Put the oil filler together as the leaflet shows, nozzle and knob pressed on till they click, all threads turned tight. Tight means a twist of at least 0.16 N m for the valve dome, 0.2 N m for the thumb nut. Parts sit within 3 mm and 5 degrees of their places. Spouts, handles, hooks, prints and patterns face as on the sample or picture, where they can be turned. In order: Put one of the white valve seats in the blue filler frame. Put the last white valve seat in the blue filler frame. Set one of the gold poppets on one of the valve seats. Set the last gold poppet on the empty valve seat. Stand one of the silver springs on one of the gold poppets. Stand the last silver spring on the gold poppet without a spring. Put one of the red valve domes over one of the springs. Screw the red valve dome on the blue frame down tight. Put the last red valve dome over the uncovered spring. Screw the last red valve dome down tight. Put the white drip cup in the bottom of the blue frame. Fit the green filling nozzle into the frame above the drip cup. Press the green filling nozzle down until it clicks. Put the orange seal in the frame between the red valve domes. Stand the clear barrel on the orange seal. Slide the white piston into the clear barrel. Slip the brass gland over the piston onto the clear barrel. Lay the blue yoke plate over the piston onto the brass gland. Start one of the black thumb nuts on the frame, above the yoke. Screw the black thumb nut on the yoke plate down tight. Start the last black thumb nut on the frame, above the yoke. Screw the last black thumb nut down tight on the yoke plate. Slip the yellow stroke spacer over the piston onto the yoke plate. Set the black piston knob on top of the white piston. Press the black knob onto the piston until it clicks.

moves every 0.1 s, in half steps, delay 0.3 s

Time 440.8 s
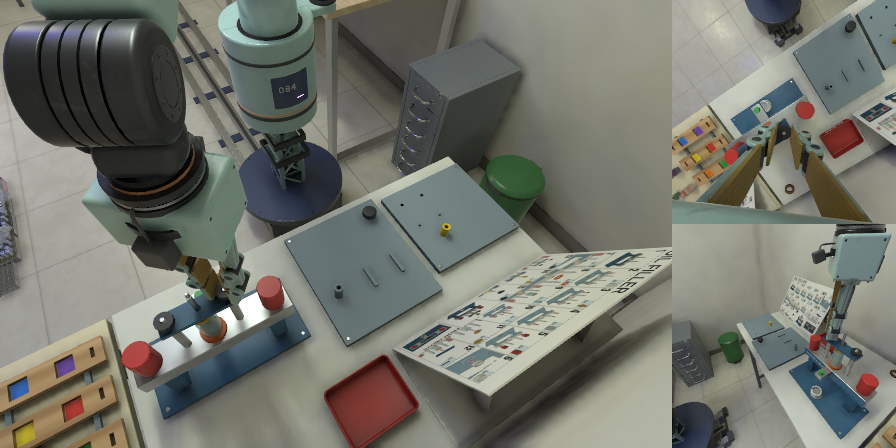C556 R460629310500600500598500481026e456504420

R500500500500528500490
R500500500500560500500
R500500500500576500500
R500500500500580500500
R500500500500582500500
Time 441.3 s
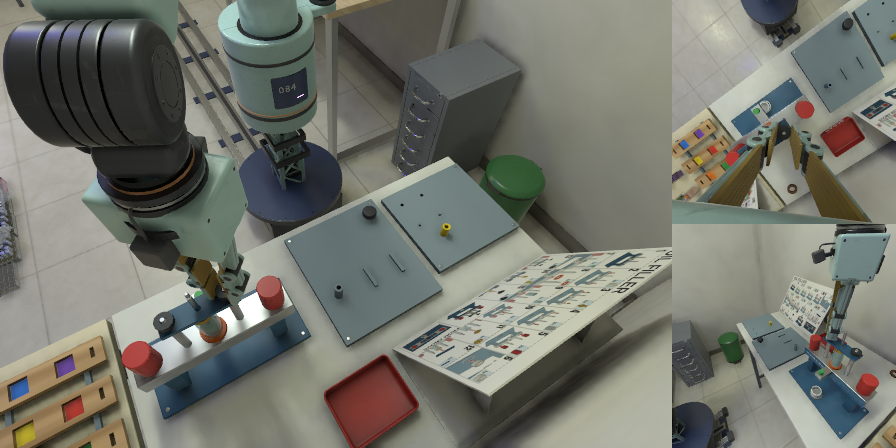C556 R460629310500600500596500472025e456504420

R500500500500580500500
R500500500500580500500
R500500500500580500500
R500500500500580500500
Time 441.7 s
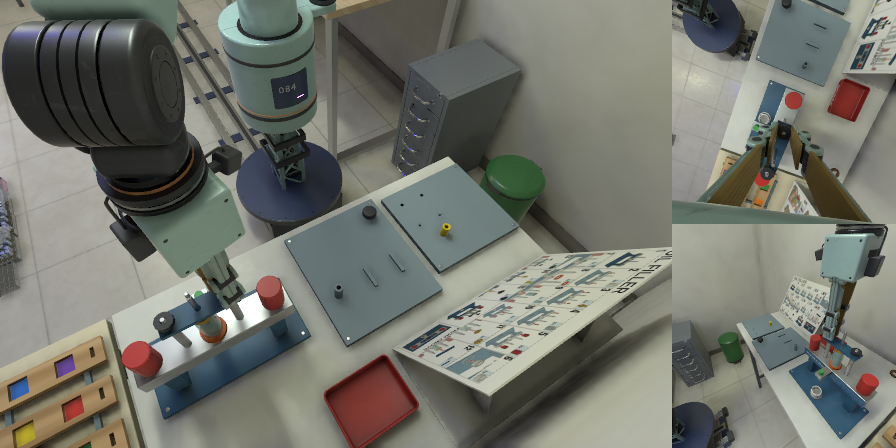C556 R460629310500600500557500418025e456504420

R500500500500580500500
R500500500500580500500
R500500500500580500500
R500500500500580500500
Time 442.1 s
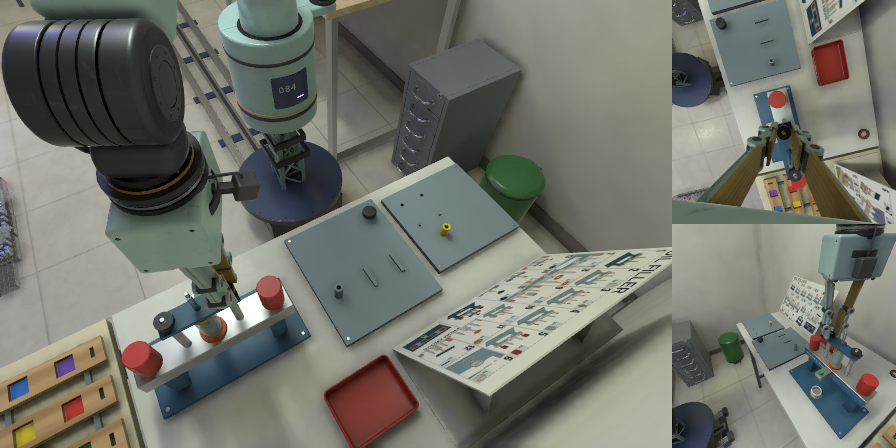C556 R460629310500600500498500400025e456504420

R500500500500582500500
R500500500500580500500
R500500500500580500500
R500500500502580500500
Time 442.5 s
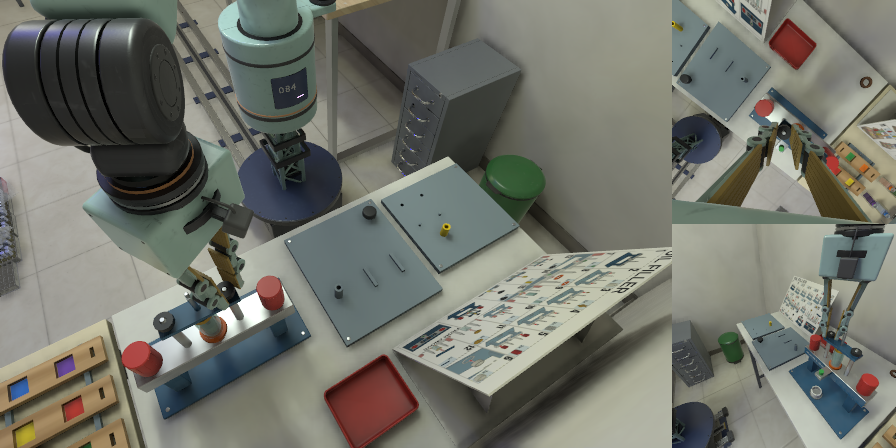C556 R460629310500600500440500420025e456503421

R500500500502580500500
R500500500500580500500
R500500500500580500500
R500500500500580500500
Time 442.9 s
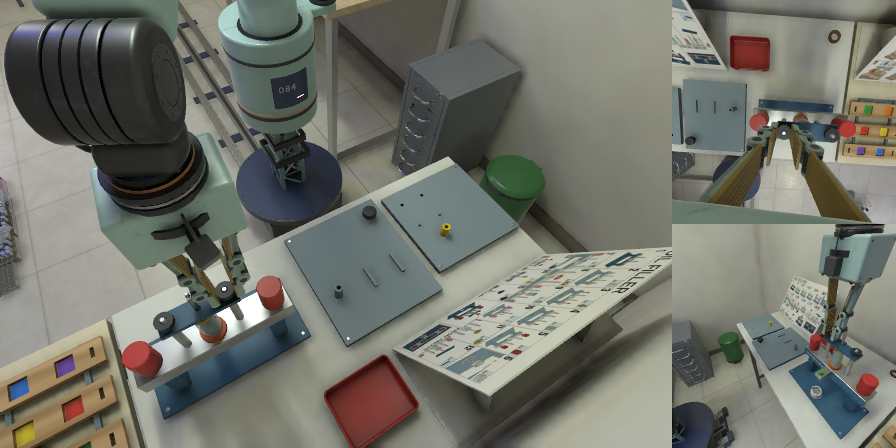C556 R460629310500600500405500470025e456504420

R500500500500580500500
R500500500500582500500
R500500500500580500500
R500500500500580500500
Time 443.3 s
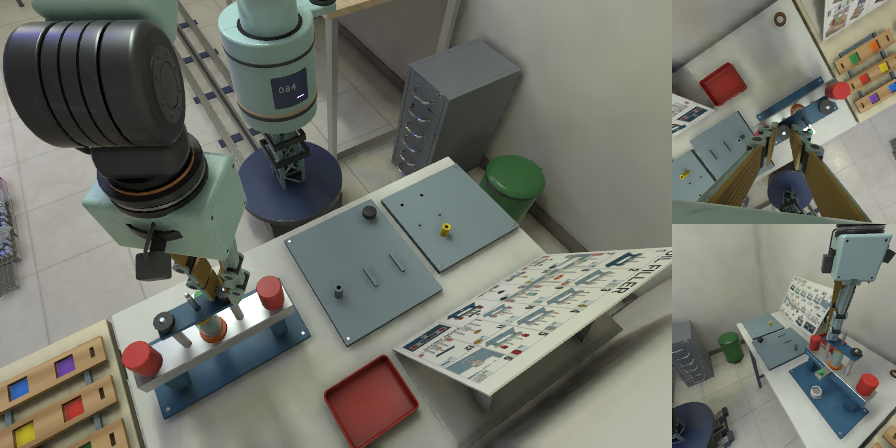C556 R460629310500600500405500531025e456504420

R500500500500580500500
R500500500500580500500
R500500500500580500500
R500500500500580500500
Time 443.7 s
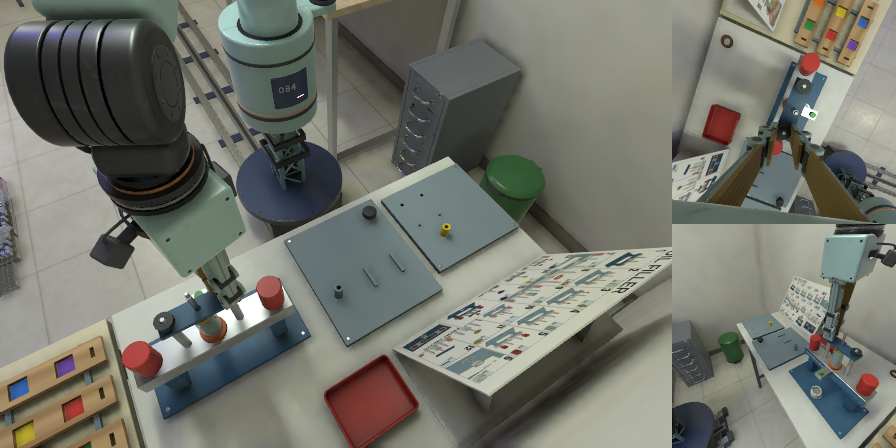C556 R460629310500600500441500581025e456503420

R500500500500580500500
R500500500500582500500
R500500500500580500500
R500500500500580500500
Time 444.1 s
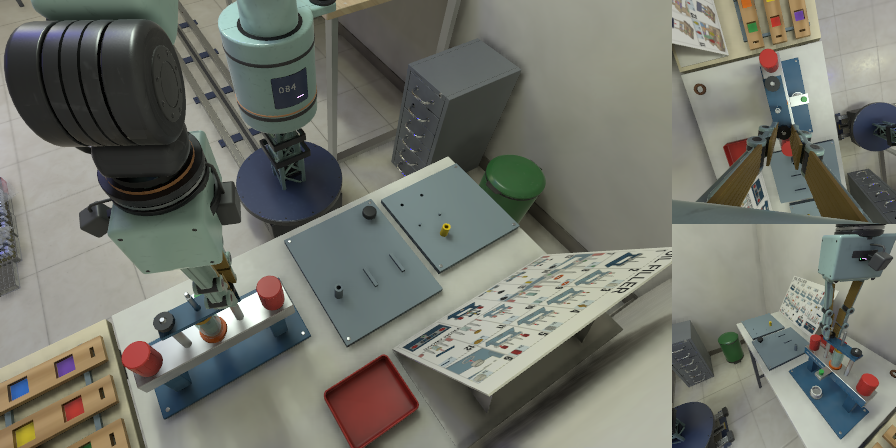C556 R460629310500600500491500600025e456504420

R500500500500580500500
R500500500500580500500
R500500500500580500500
R500500500500582500500
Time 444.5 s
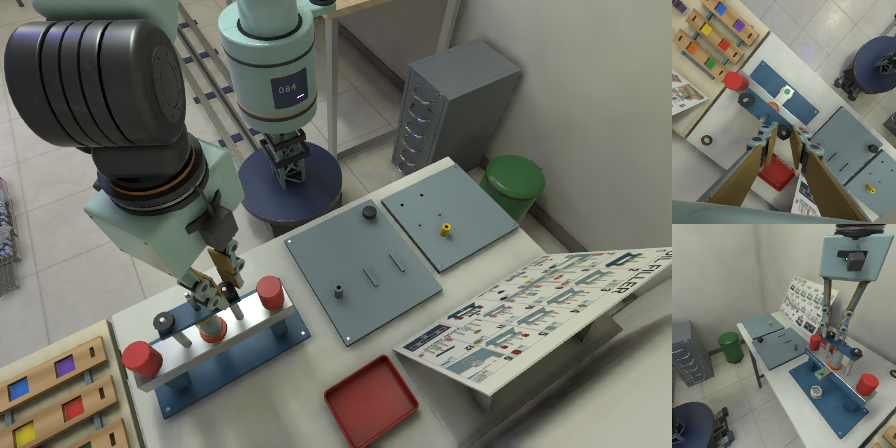C556 R460629310500600500558500582025e456504420

R500500500500568500500
R500500500500536500500
hold
hold
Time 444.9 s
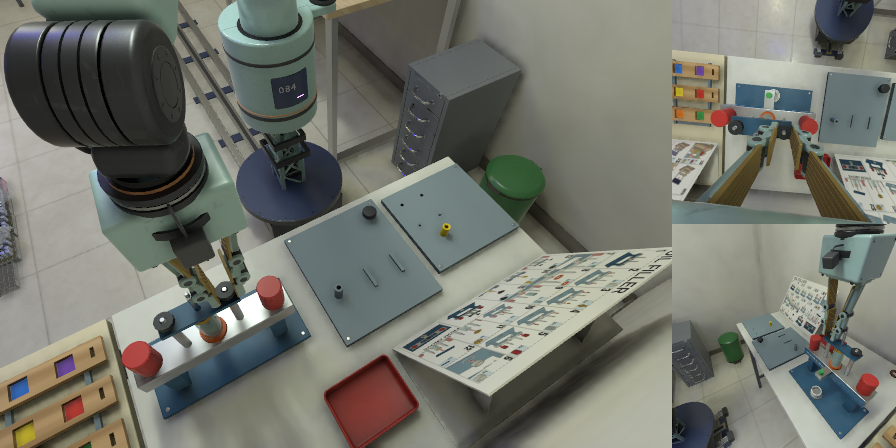C556 R460629310500600500594500533025e456504420

R500500500500498500510
R500500500500498500508
R500500500500500500500
hold
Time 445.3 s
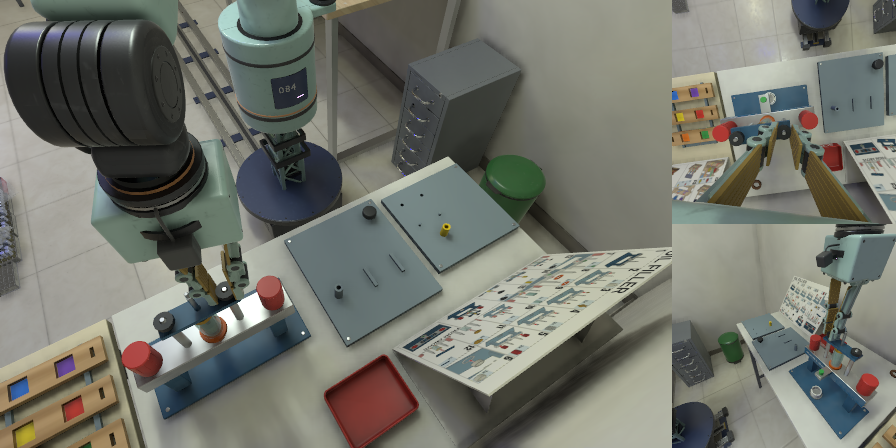C556 R460629310500600500597500524025e456504420

R500500500500498500500
R500500500500472500500
R500500500500438500500
R500500500500422500500
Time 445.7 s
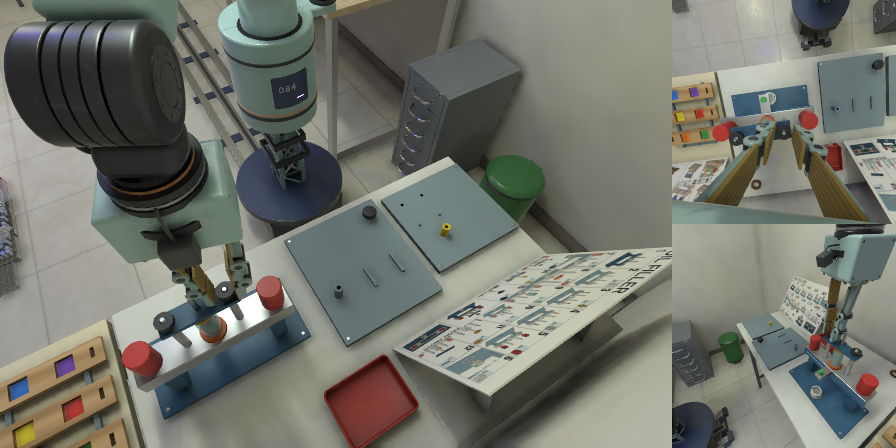C556 R460629310500600500597500525033e456504420

R500500500500420500500
R500500500500420500500
R500500500500420500500
R500500500500418500500
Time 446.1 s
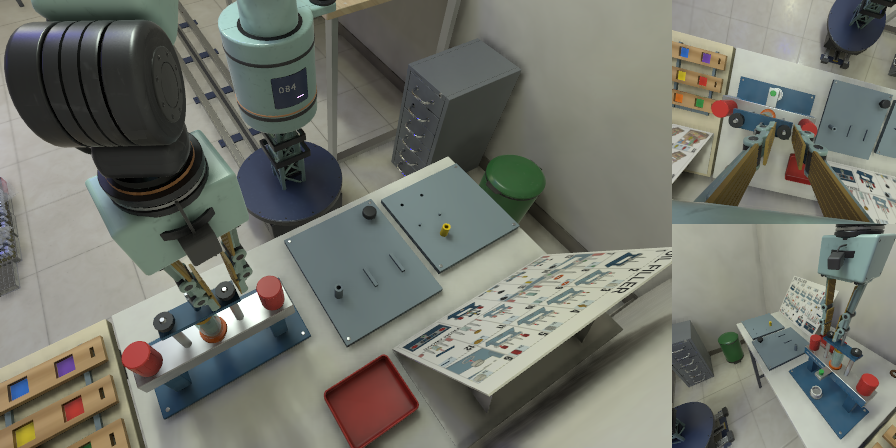C556 R460629310500600500570500571033e456504420

R500500500500420500500
R500500500500420500500
R500500500500420500500
R500500500500420500500
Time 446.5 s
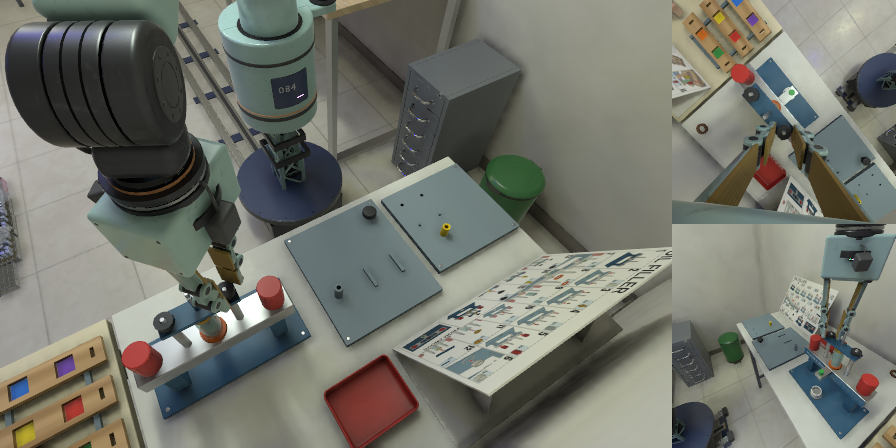C556 R460629310500600500515500599033e456504420

R500500500500420500500
R500500500500420500500
R500500500500420500500
R500500500500420500500
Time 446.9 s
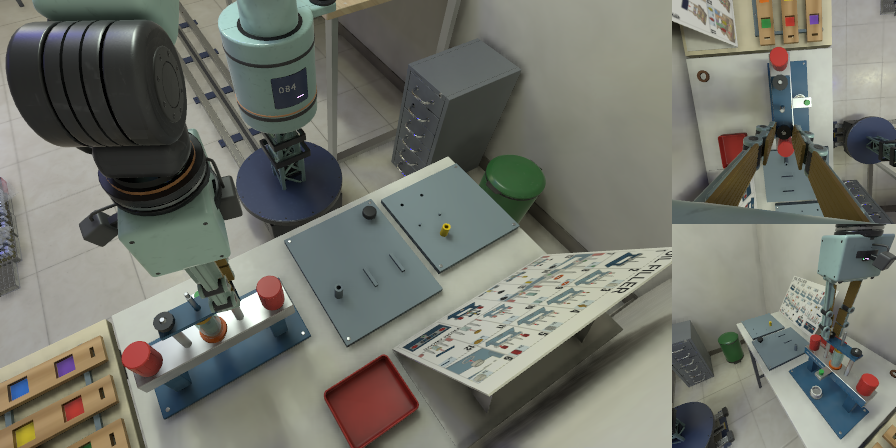C556 R460629310500600500462500592033e456504420

R500500500500420500500
R500500500500420500500
R500500500500420500500
R500500500500420500500
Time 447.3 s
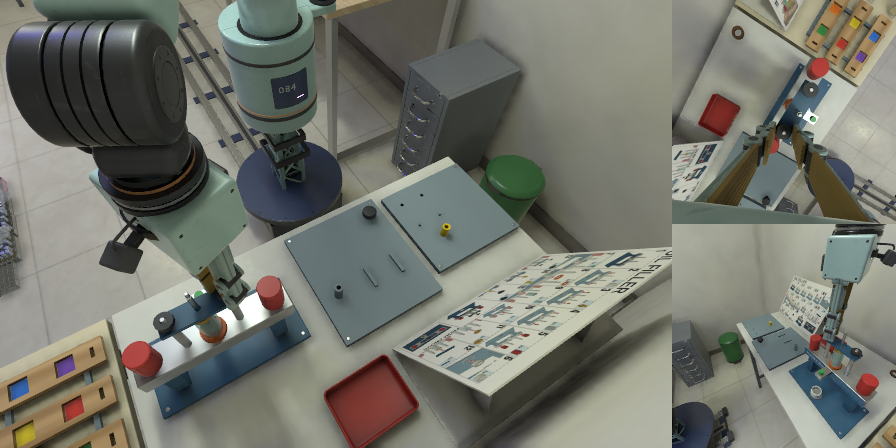C556 R460629310500600500411500546033e456503420

R500500500500420500500
R500500500500420500500
R500500500500420500500
R500500500500420500500
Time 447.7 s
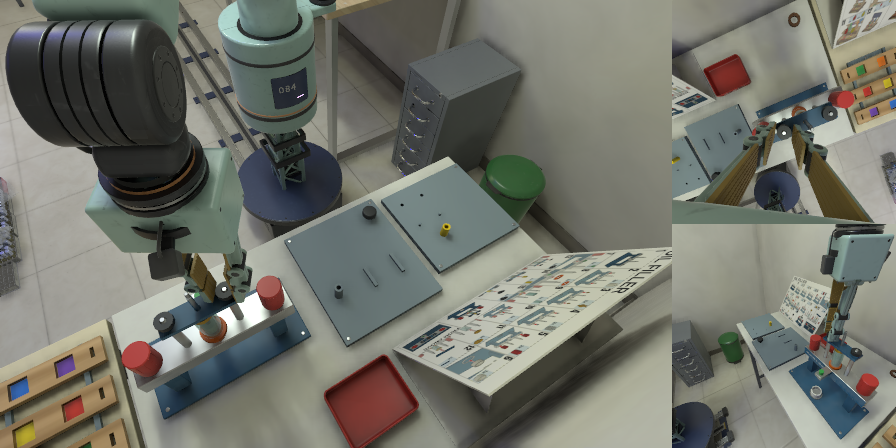C556 R460629310500600500401500485033e456503420

R500500500500420500500
R500500500500420500500
R500500500500420500500
R500500500500418500500
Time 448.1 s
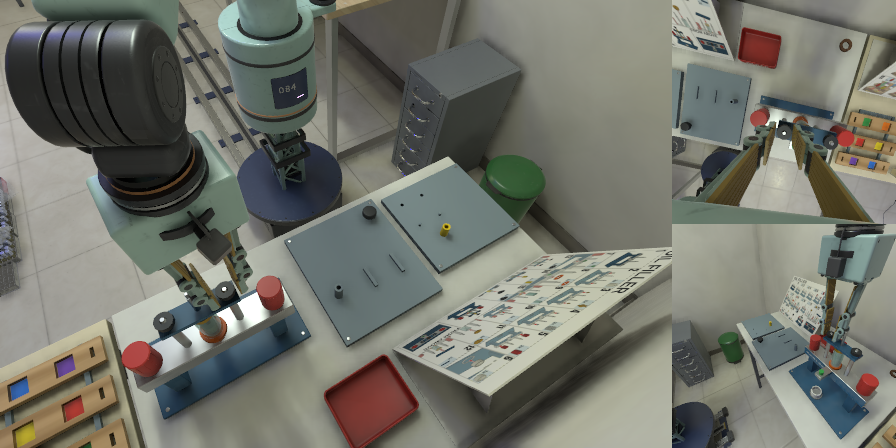C556 R460629310500600500423500436033e456504420

R500500500500420500500
R500500500500420500500
R500500500500420500500
R500500500500420500500
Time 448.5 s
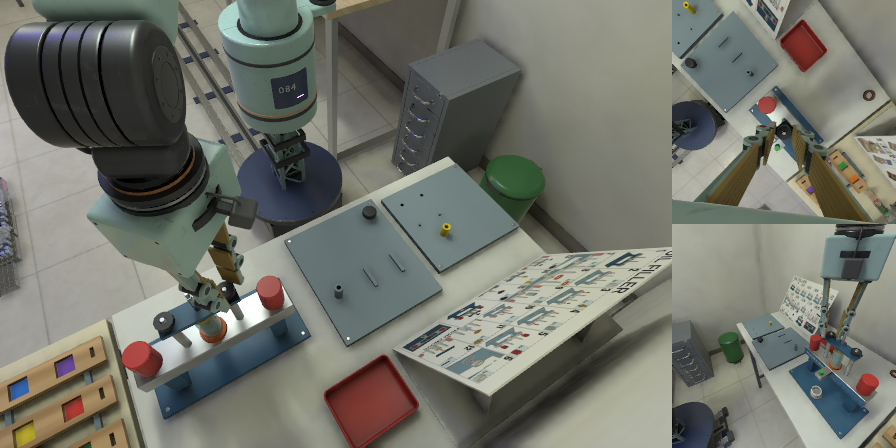C556 R460629310500600500483500401033e456504420

R500500500500420500500
R500500500500420500500
R500500500500420500500
R500500500500420500500
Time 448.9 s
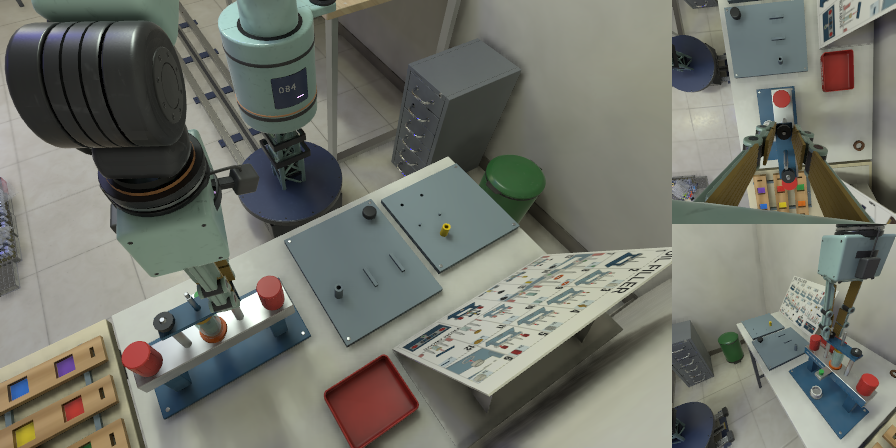C556 R460629310500600500536500407033e456504420

R500500500500420500500
R500500500500420500500
R500500500500432500500
R500500500500466500500
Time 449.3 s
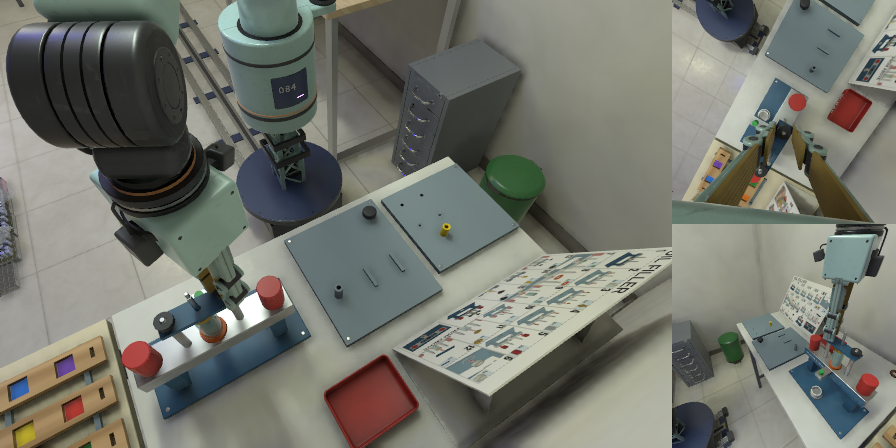C556 R460629310500600500588500453033e456504420

R500500500500492500500
hold
hold
R500500500500500498485
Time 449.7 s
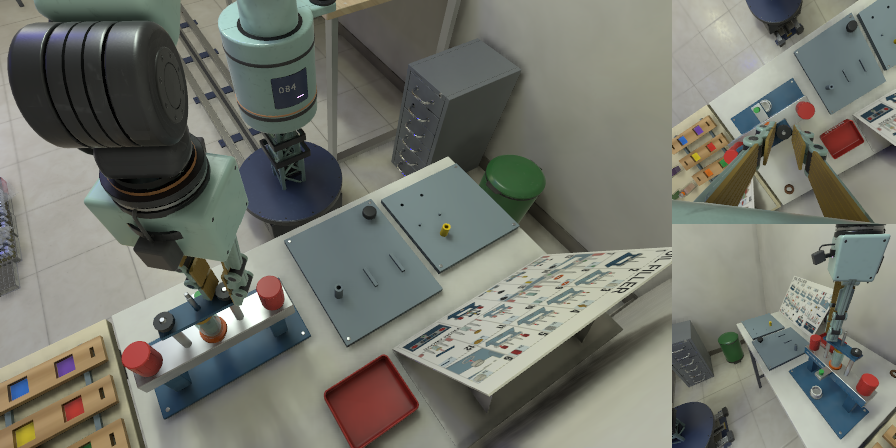C556 R460629310500600500598500482033e456504420

hold
R498500500500502500500
R500500500
hold
hold
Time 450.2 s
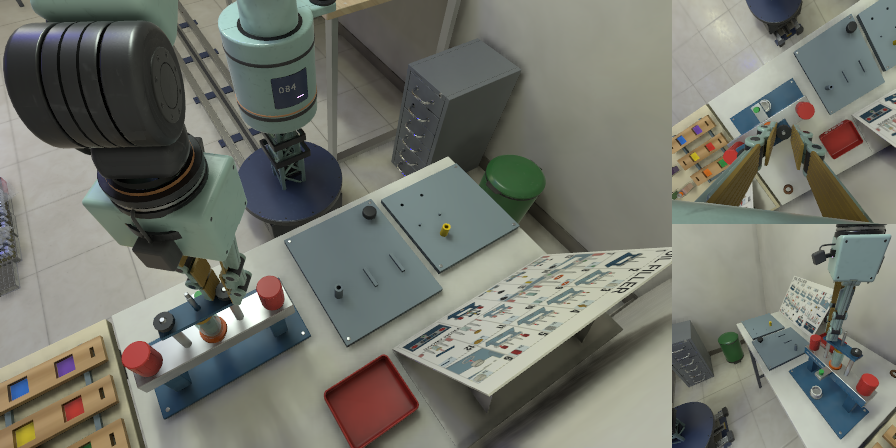C556 R460629310500600500598500482026e456504420

R500500500500512500490
R500500500500544500500
R500500500500570500500
R500500500500580500500
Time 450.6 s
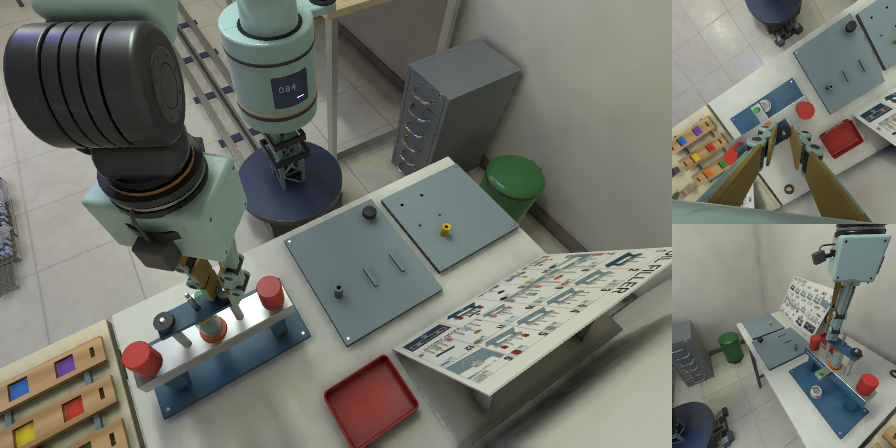C556 R460629310500600500598500478026e456504420

R500500500500582500500
R500500500500580500500
R500500500500580500500
R500500500500580500500
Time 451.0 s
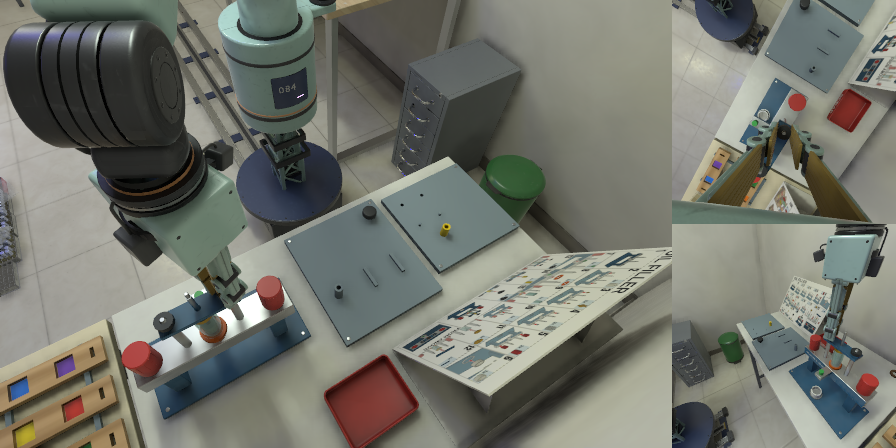C556 R460629310500600500569500428025e456504420

R500500500500580500500
R500500500500580500500
R500500500500580500500
R500500500502580500500
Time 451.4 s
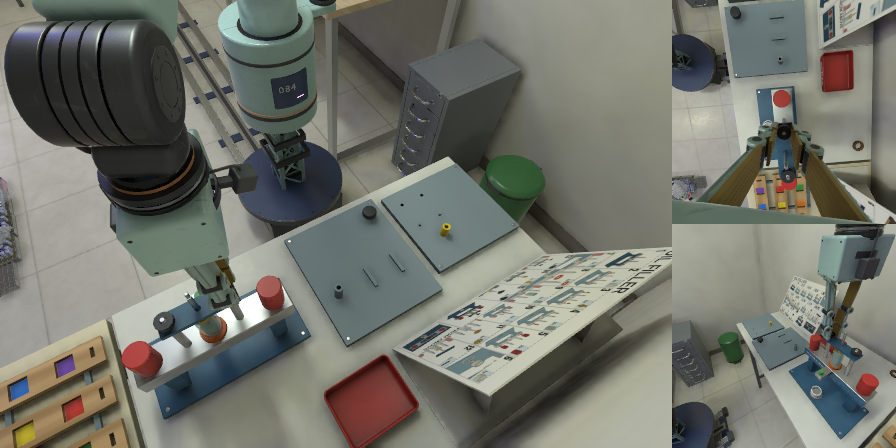C556 R460629310500600500522500402025e456503420

R500500500502580500500
R500500500500580500500
R500500500500580500500
R500500500500580500500
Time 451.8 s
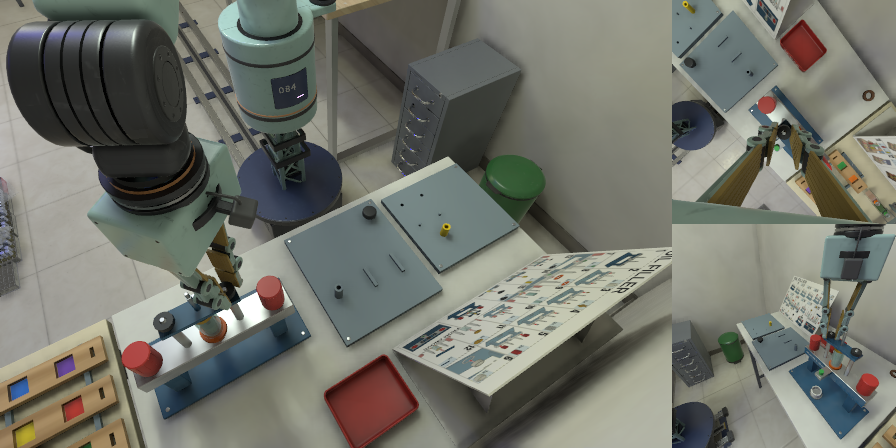C556 R460629310500600500461500408025e456503420

R500500500500580500500
R500500500500580500500
R500500500500580500500
R500500500500582500500
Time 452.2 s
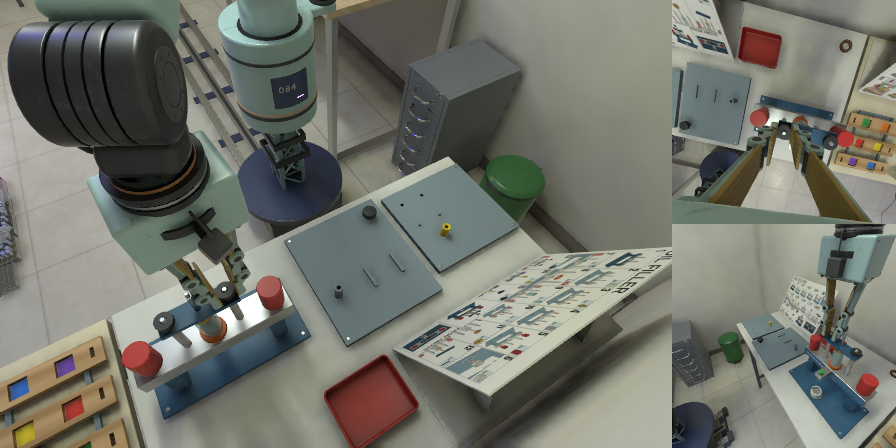C556 R460629310500600500411500455025e456503420

R500500500500580498500
R500500500500580500500
R500500500500580500500
R500500500500580498500
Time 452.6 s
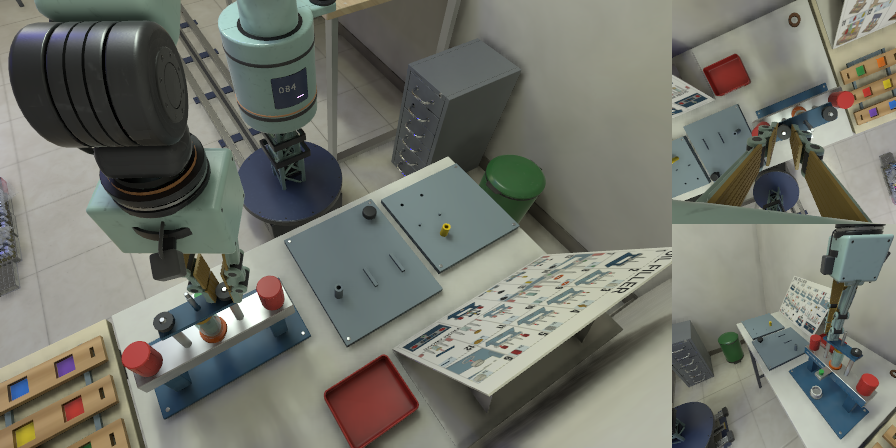C556 R460629310500600500401500515025e456504420

R500500500500582500500
R500500500500580500500
R500500500500580500500
R500500500500580500500
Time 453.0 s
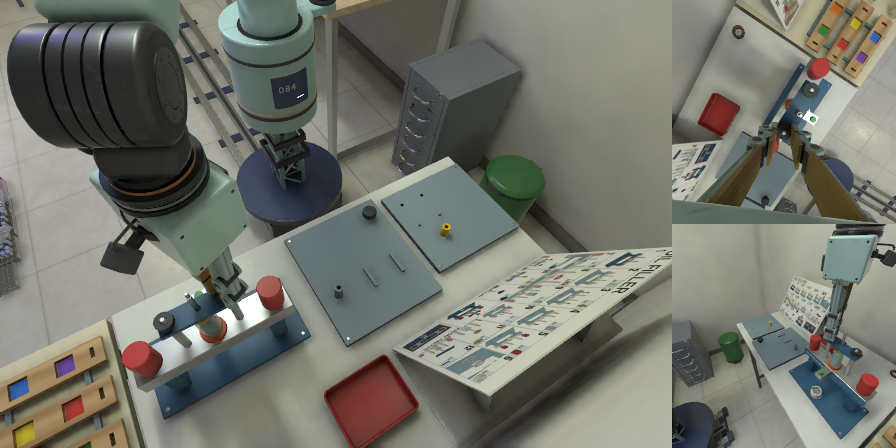C556 R460629310500600500429500570025e456504420

R500500500500580500500
R500500500500580500500
R500500500500582500500
R500500500500580500500
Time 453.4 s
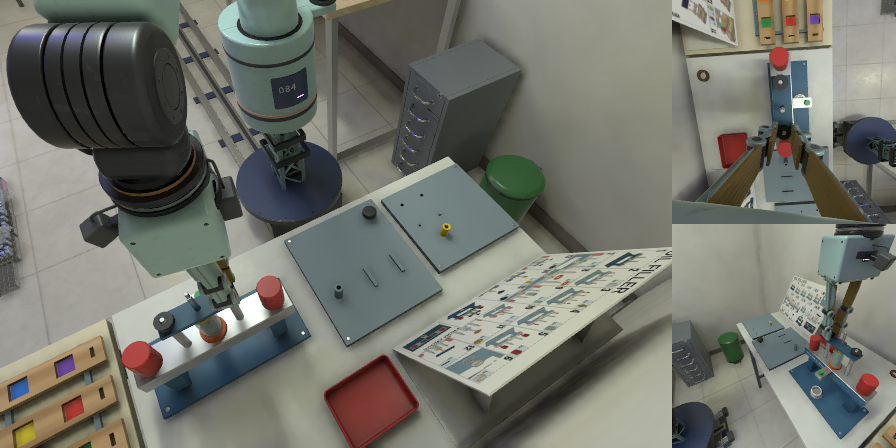C556 R460629310500600500475500597025e456504420

R500500500500580500500
R500500500500580500500
R500500500500580500500
R500500500500580500500
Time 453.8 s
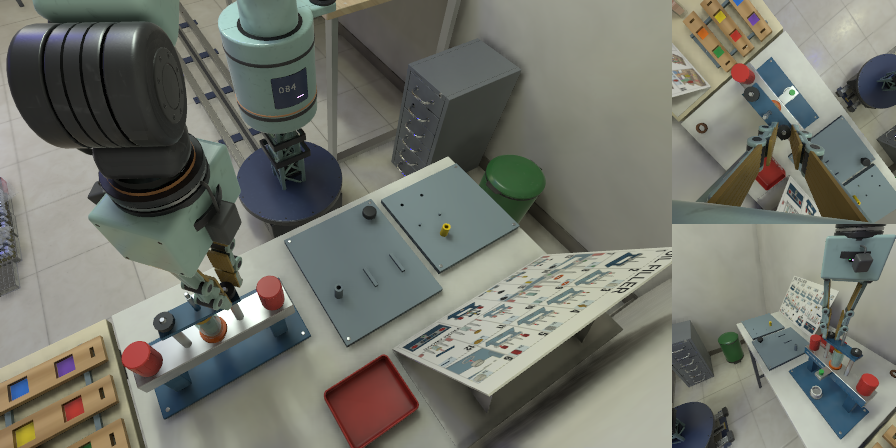C556 R460629310500600500537500593025e456504420

R500500500500580500500
R500500500500578500500
R500500500500552500500
R500500500500520500500
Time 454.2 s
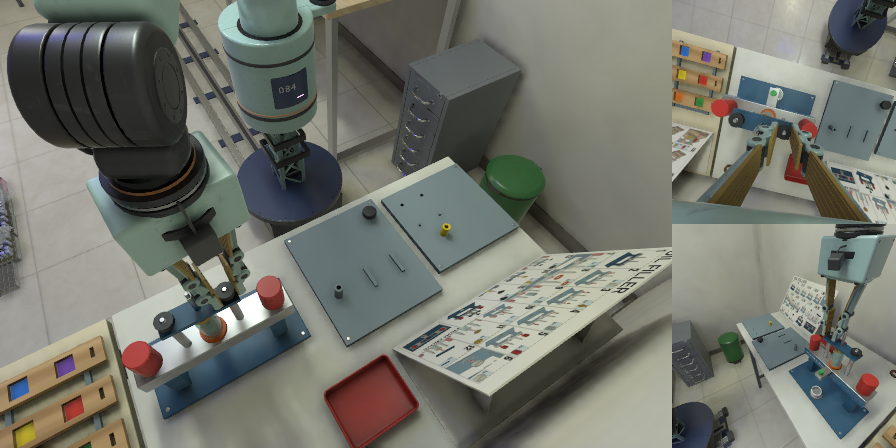C556 R460629310500600500588500547025e456504420

hold
hold
R500500500500498500510
R500500500500500500508
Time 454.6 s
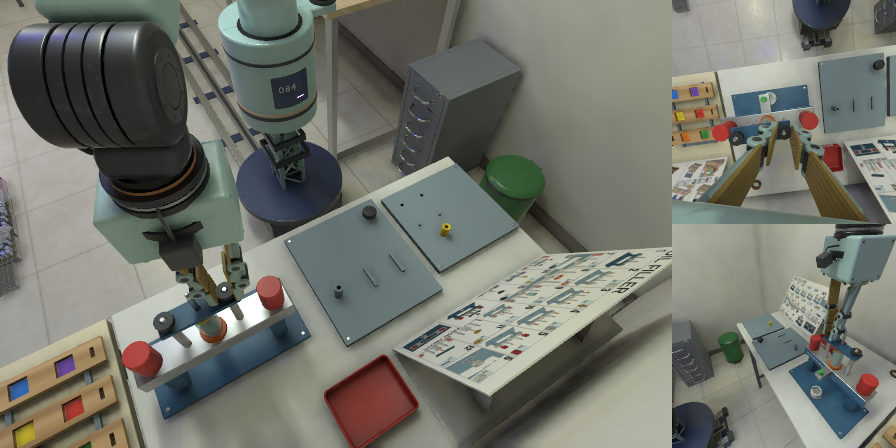C556 R460629310500600500597500525025e456504420

R500500500500500500500
hold
R500500500500488500500
R500500500500456500500
R500500500500430500500
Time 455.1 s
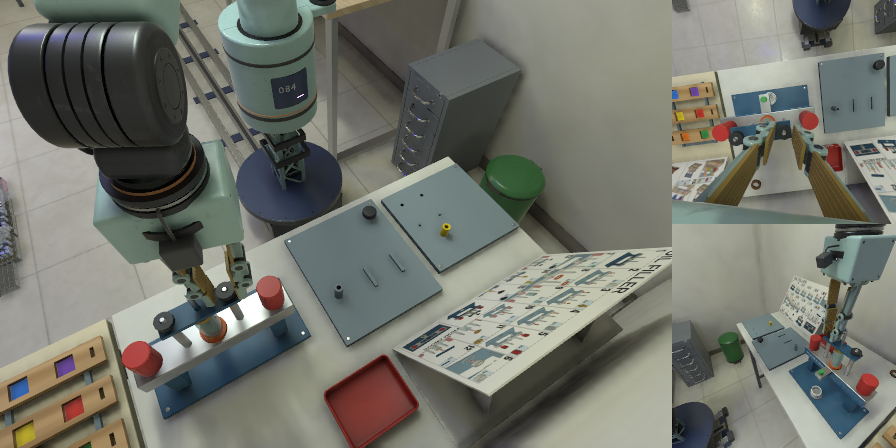C556 R460629310500600500597500525034e456504420

R500500500500422500500
R500500500500422500500
R500500500500422500500
R500500500500422500500
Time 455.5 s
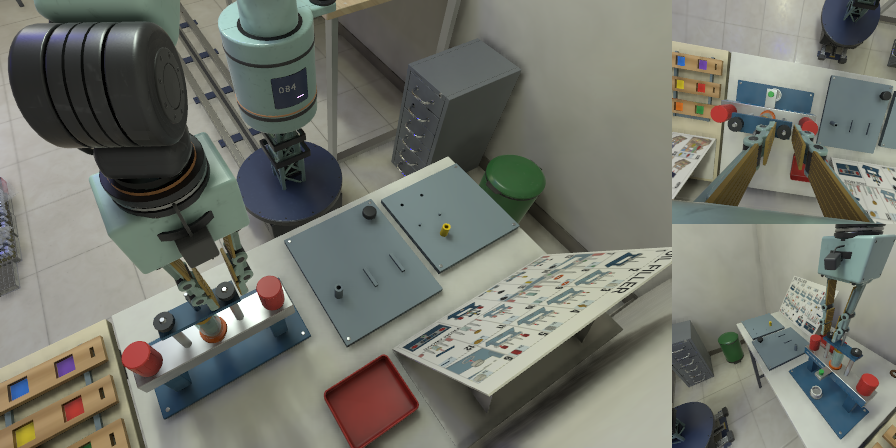C556 R460629310500600500576500565034e456504420

R500500500500424500500
R500500500500424500500
R500500500500422500500
R500500500500422500500
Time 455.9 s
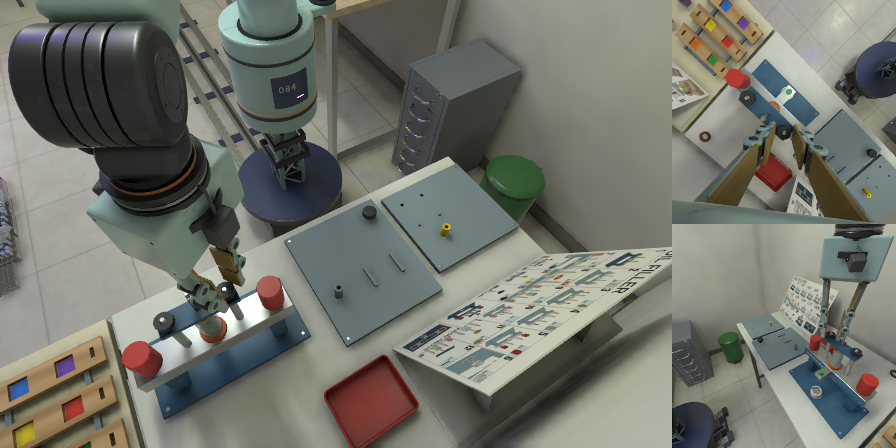C556 R460629310500600500533500594034e456504420

R500500500500422500500
R500500500500422500500
R500500500500422500500
R500500500500422500500
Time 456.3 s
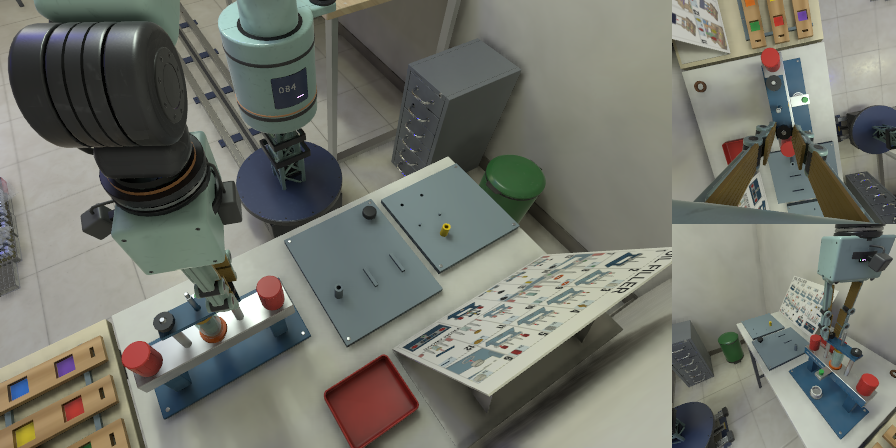C556 R460629310500600500466500594034e456503420

R500500500500424500500
R500500500500424500500
R500500500500422500500
R500500500500422500500
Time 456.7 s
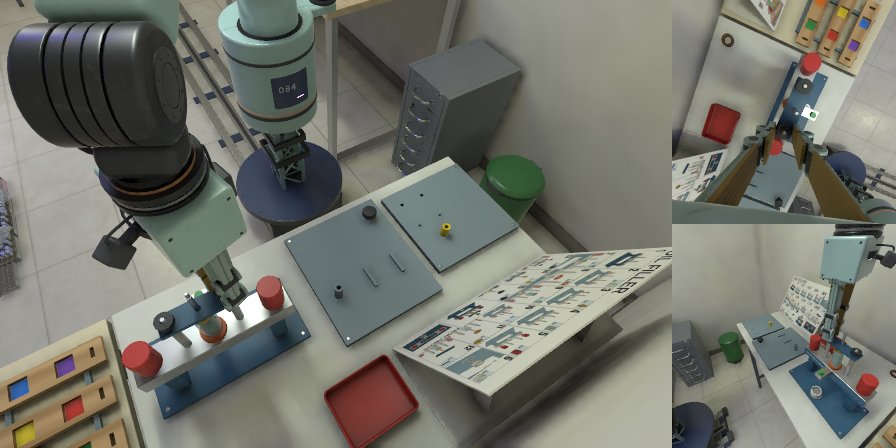C556 R460629310500600500419500558034e456503420

R500500500500422500500
R500500500500422500500
R500500500500422500500
R500500500500424500500
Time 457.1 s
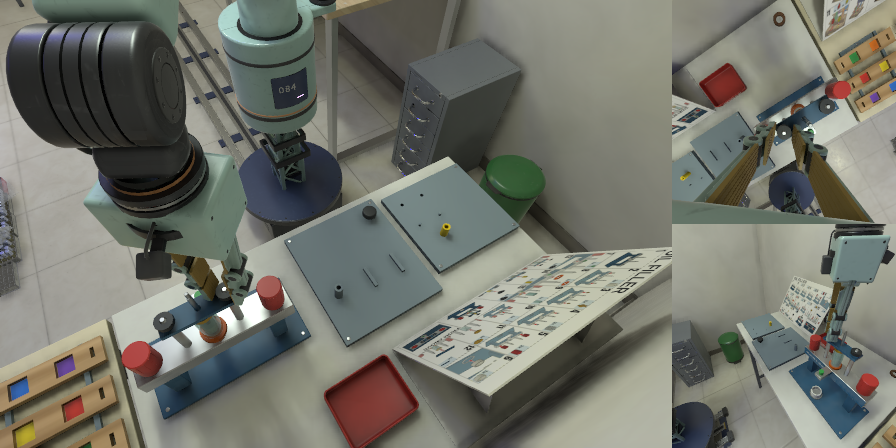C556 R460629310500600500400500509034e456504420

R500500500500424500500
R500500500500422500500
R500500500500422500500
R500500500500422500500
